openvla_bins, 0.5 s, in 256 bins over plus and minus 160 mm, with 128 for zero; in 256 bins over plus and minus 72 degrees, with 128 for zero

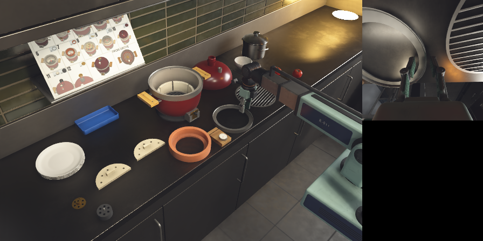R 331 -65 1606, 0 76 65, 75 -43 51, 35. Base. Camera 1028, 0 -76 -65

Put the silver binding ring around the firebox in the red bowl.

128 132 132 128 128 128 94 128 128 128
